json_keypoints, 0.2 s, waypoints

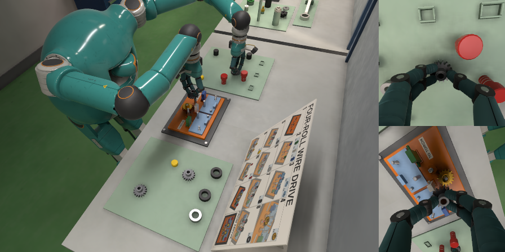R 436 21 106, 0 0 -100, -91 42 0, 10, tips 0 -13 144, 12 13 146, -12 14 146. L 522 310 26, -1 1 -100, -11 -99 -1, 15, tips 0 17 145, 12 -15 146, -12 -16 146. Base. Camera 768 -661 786, -31 57 -76, 91 41 -6
{"right": {"points": [436.0, 21.3, 225.5, 449.1, 14.7, 105.5, 422.3, 27.1, 105.6], "thumb": [0.0, -13.2, 144.2], "index": [11.5, 12.9, 145.6], "middle": [-11.5, 13.9, 145.8]}, "left": {"points": [522.8, 309.4, 146.5, 520.1, 292.7, 26.4, 524.1, 327.7, 26.6], "thumb": [0.0, 16.7, 145.0], "index": [11.5, -15.3, 146.4], "middle": [-11.5, -15.9, 146.2]}, "base": [0.0, 0.0, 0.000]}

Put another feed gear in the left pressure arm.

{"right": {"points": [436.8, 33.7, 214.8, 446.4, 30.2, 94.8, 428.1, 38.4, 94.8], "thumb": [0.0, -4.3, 140.8], "index": [11.5, 6.3, 143.2], "middle": [-11.5, 5.6, 142.8]}, "left": {"points": [522.8, 309.5, 144.1, 519.6, 292.1, 24.0, 523.7, 328.7, 24.2], "thumb": [0.0, 17.2, 145.1], "index": [11.5, -16.7, 147.0], "middle": [-11.5, -15.8, 146.2]}, "base": [0.0, -0.2, 0.000]}
